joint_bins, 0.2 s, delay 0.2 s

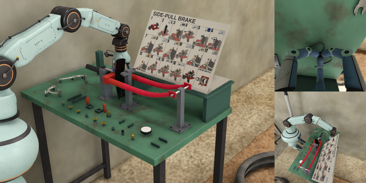R joints 10 58 51 2 62 21, 639 -116 17, 0 0 -100, 85 -53 0, 10, tips 0 -13 132, 11 6 132, -11 6 132. Torso joints 245. Base. Camera -912 -1121 826, 78 46 -43, 50 -87 -3

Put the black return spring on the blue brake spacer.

131 103 155 127 126 107 0 128 128 128 128 128 128 128 128 128 128 128 128 128
